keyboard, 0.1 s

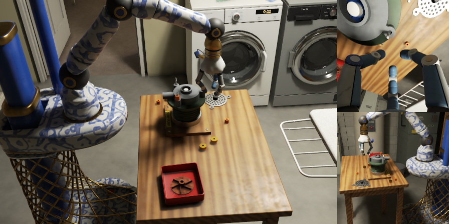R 132 807 1193, 0 100 0, 99 0 11, 34, tips 0 -25 147, 21 12 146, -22 12 147. Base. Camera 1784, -3 61 79, 100 4 0

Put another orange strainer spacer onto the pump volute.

> d15 f19 w3
